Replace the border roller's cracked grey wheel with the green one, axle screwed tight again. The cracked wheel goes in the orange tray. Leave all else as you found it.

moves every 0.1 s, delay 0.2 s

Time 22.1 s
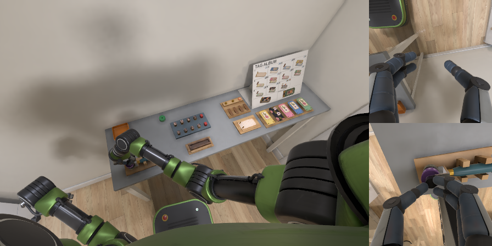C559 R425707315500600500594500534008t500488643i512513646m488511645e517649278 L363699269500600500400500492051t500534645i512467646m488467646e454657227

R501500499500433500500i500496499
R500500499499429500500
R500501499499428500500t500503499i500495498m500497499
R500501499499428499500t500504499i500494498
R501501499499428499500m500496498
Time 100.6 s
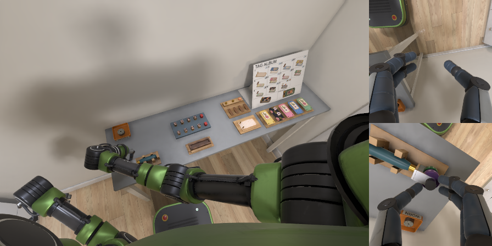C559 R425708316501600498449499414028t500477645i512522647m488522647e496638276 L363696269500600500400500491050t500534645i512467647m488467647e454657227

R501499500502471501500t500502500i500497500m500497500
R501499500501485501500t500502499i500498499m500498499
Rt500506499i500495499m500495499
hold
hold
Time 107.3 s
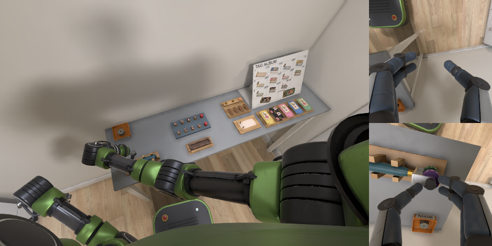C559 R425708316500600498427499431028t500477645i512522646m488522646e492633278 L363696268500600500400500491050t500534645i512467647m488467647e454657227

R501499500502445501500t500502500i500499500m500499500
R501499500502462501500t500509497i500493498m500493498
R501499500501479501500t500505500i500495500m500495500
Rt500504500i500496500m500496500
Rt500502501i500497501m500497501
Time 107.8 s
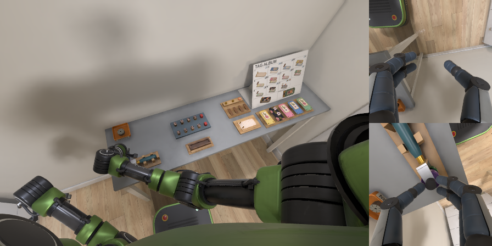C559 R425708316500600500499500400017t500483644i512517646m488517646e506645272 L363696269500600500400500491050t500534645i512467647m488467647e453657227

Rt500498500i500496500m500496500
Rt500505498i500497499m500497499
R502500499500506500500
R501500499500517500500t500507498m500498499
R501500499500533500500t500504499m500497499
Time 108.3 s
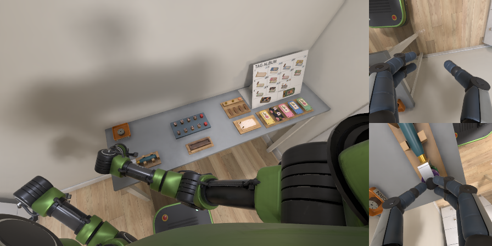C559 R425707316500600500503500400012t500484645i512513646m488513646e508646272 L363696269500600500400500491050t500534645i512467647m488467647e454657227

R501500498500550500500i500498499
R501501498500563500500t500503499m500497499
R501501498500569499500t500503499i500497499m500497499
R502501499500571499500t500504499
R502501499500572499500t500504499i500496499m500497499
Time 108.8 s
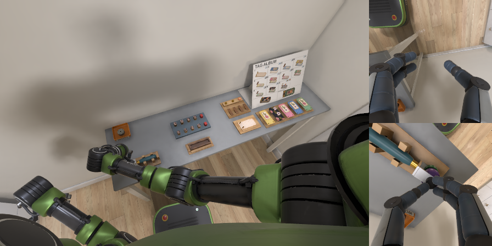C559 R425707316499600500455499411005t500489643i512512645m488511645e499640274 L362696269500600500400500491050t500534645i512467647m488467647e453657227

R502501499500572499500t500505499
R502501499499572499500t500506498i500495498m500496498
R503501498499572499500i500494498
R503502499499572500500t500507498m500495498
R503502499499573500500t500508497i500493497m500494498
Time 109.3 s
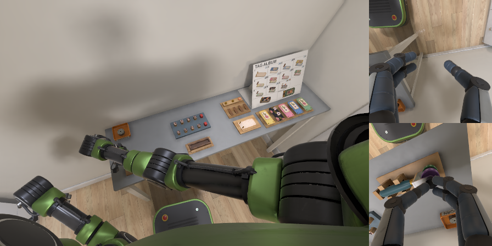C559 R425707316499600501400499502004t500490643i512512645m488510645e484624284 L362696269500600500400500491050t500534645i512467647m488467647e453657227

R502502499499573500500i500492497
R502502498498572500500t500509496m500493497
R502502498499572501500
R502502499499572501500t500511495i500490496m500492496
R502502499499572501500
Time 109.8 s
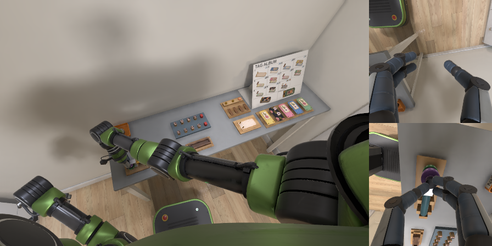C559 R425707316501600501450499587004t500490643i512512646m488510645e487624291 L363696269500600500400500491050t500534645i512467647m488467647e454657227

R502502499499572501500t500512495i500489496m500490496
R502502498499572501500t500513494i500488495
R502502498499573501500
R502502499500573501500t500515493i500487494m500488495
R502502499500573501500
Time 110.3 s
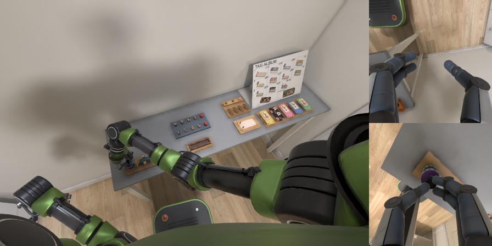C559 R425707316501600501549499587004t500490643i512512646m488510645e504640287 L363696269500600500400500491050t500534645i512467647m488467647e453657227

R502502499501572501500
R502502499501566502500
R501502499501555502500
R501501500501539502500t500513494i500489495m500490495
R501500499t500503498i500497498m500499498
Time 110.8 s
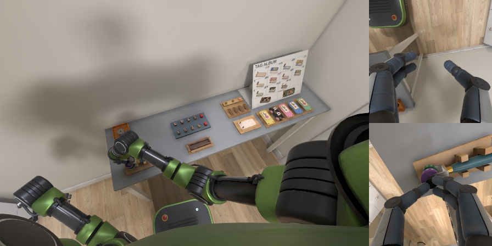C559 R425707316501600500600499506004t500490643i512512646m488510645e517649277 L363696269500600500400500491050t500534645i512467647m488467647e453657227

R501499499t500491502i500507501m500508501
R501498499t500487502i500510501m500512501
R501497499500501500500t500485503i500511502m500512502
Rt500491502i500507501m500507501
Rt500497501i500503501
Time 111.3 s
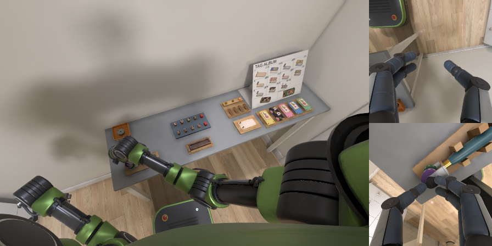C559 R425707316500600500598500480019t500482645i512518646m488518646e520651273 L363696269500600500400500491050t500534645i512467647m488467647e453657227

hold
Rt500501500
R501500500i500499499
R502500500500498500500
R502502500500489501500
R503503501500476501500
R502503500500458500500
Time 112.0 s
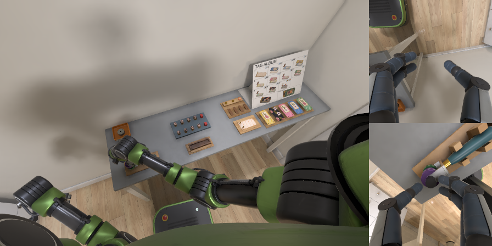C559 R425707316500600500598500480028t500477646i512522646m488522646e519651274 L363696268500600500400500491050t500534645i512467647m488467647e454657227

R502501500500444500500
R501499500500434500500
R500499500500430501500
R500498500499429501500
R500498499499429501500
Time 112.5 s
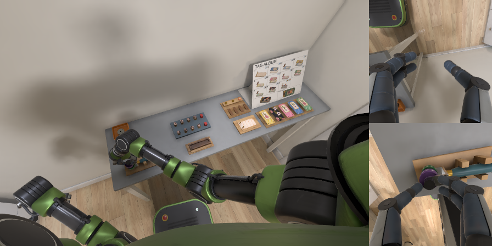C559 R426708316501600500592499538028t500477646i512521646m488522646e516648279 L362696269500600500400500491050t500534645i512467647m488467647e453657227

R501498499499429500500
R501498498499429500500
R501498498499429499500
R501498499499429499500
R502498499499429499500
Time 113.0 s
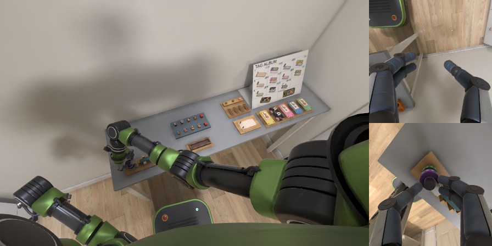C559 R425708316499600501516499599028t500477646i512521646m488522646e501637288 L363696268500600500400500491050t500534645i512467647m488467647e454657227

R502498498500429499500
R503497498500429499500
R503498498501429499500
R503498499501429499500
R503499499501429499500
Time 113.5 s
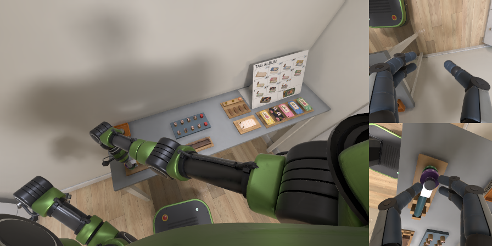C559 R425708316499600500424499565028t500477646i512521646m488522646e485622291 L363696268500600500400500491050t500534645i512467647m488467647e454657227

R502499499501429499500
R501499499502429499500
R501499500502429500500
R502499500502429500500
R502499500502429500500
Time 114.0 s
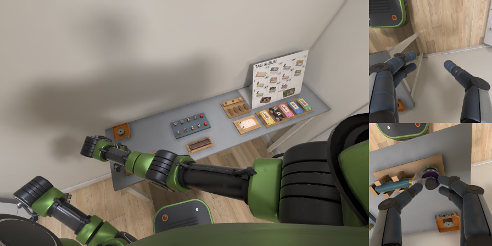C559 R426708316500600498405499469028t500477646i512521646m488522646e487628282 L363696268500600500400500491050t500534645i512467647m488467647e454657227

R502499500502429501500
R502499500501429501500
R502499500501429501500
R501499500501429501500
R501499500501431502500t500505499i500497500m500496500
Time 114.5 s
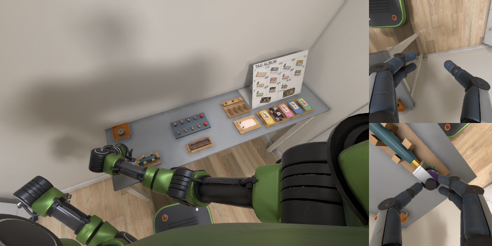C559 R426708316501600499477499403028t500477646i512521646m488522646e503643273 L363696269500600500400500491050t500534645i512467647m488467647e454657227

R500498500501440502500t500511499i500489500m500489500
R500498501501453502500t500506498i500497499m500496499
R500498501501471502500t500502500i500499500m500498500
R501499500i500498500m500499500
Rt500505499i500496499m500495499
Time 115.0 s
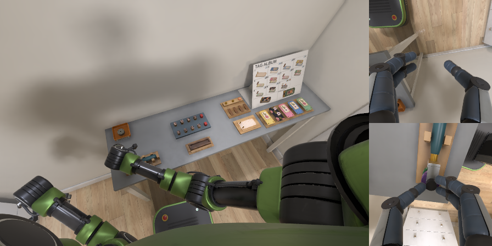C559 R425708316501600500563499422015t500484645i512515646m488516647e516650271 L363696269500600500400500491050t500534645i512467647m488467647e453657227

R501499499500499501500t500506498i500494499m500494499
Ri500497499
R502500499500502500500t500503499
R502500499500511500500i500499500
R501501499500524500500
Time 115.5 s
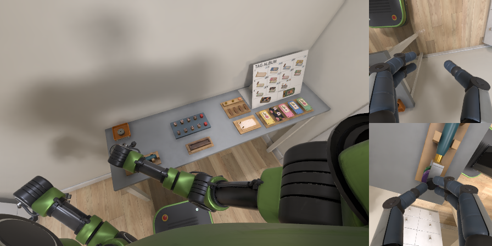C559 R425708316500600500572500431009t500487644i512512645m488514646e518651271 L363696269500600500400500491050t500534645i512467647m488467647e454657227

R501501499500542500500t500503500i500498500m500497499
R501501499500557500500t500502500i500499500m500498499
R501501499500566500500
R501501499501570499500i500499500m500498500
R501501499501571499500t500503499i500498499m500497499
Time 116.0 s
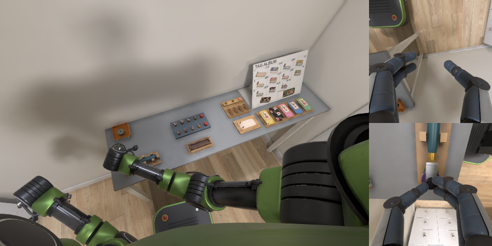C559 R425708316500600499540500408007t500488644i512511645m488512646e514649271 L362696269500600500400500491050t500534645i512467647m488467647e453657227

R501501499501572499500t500504499i500497499
R501501499501572499500m500496499
R501501499500572499500t500505498i500496498
R502501499500572499500t500506498i500495498m500495498
R502502498500572499500
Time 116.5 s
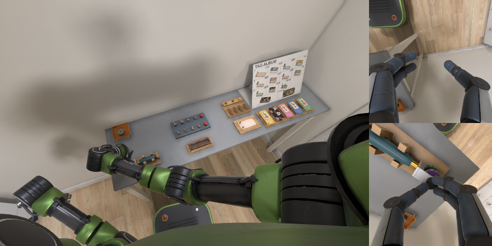C559 R425708316499600500444499417006t500488644i512512645m488512646e497639276 L362696269500600500400500491050t500534645i512467647m488467647e453657227

R503502499500571499500t500506498i500494498m500495498
R502502498499571499500t500507498m500494498
R503502499499571500500t500508497i500493497
R502502499499572500500m500493497
R503502499499572500500t500510496i500492497
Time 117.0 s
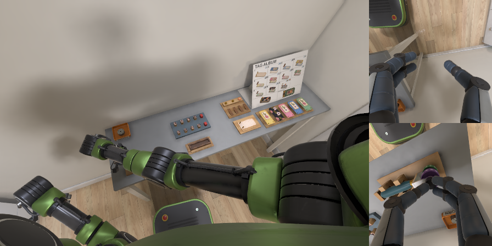C559 R425708316500600501400500504004t500489643i512511645m488510645e482622286 L362696269500600500400500491050t500534645i512467647m488467647e453657227

R503502499499570500500i500491497m500492497
R503502498499560500500t500511495i500491496m500491496
R503501498499548500500
R503501498499530500500t500506498i500495498m500496498
R503500499t500495501i500504500m500505500
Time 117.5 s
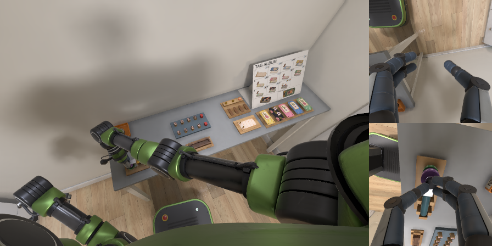C559 R425708316500600501449499586004t500490643i512511645m488510645e488625291 L363696269500600500400500491050t500534645i512467647m488467647e454657227

R502499499t500488502i500510501m500511501
R502498499t500486503i500512502m500512502
Rt500487502i500509501
Rt500492502i500504501
Rt500499500i500501500m500501500
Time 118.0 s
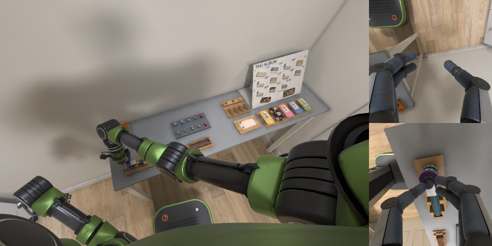C559 R425707316500600500473500596020t500481644i512518646m488518646e493630291 L363696268500600500400500491050t500534645i512467647m488467647e454657227

hold
hold
R500500499500492501500
R499501499500481501500t500501500
R499501499500466501500
R500501499500457500500
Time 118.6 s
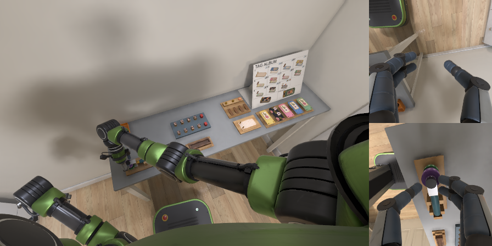C559 R425707315500600500469500595029t500476645i512522647m488522647e493630291 L363696268500600500400500491050t500534645i512467647m488467647e454657227

R502502498500457500500
R503504498500465499500t500504500i500496500m500495500
R504504498500478499500t500511500i500489500m500489500
Rt500506498i500495498m500495498
Rt500502500i500498500m500497500
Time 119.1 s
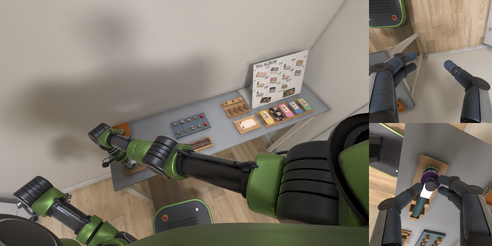C559 R425709315500600499425500566025t500479645i512521647m488520647e484620292 L363696268500600500400500491050t500534645i512467647m488467647e454657227

Rt500502499i500499499m500498499
Rt500512496i500491498m500489497
Rt500521491i500483494m500482493
Rt500525488i500480492m500478491
R502498499500501501500t500521490i500484493m500481492
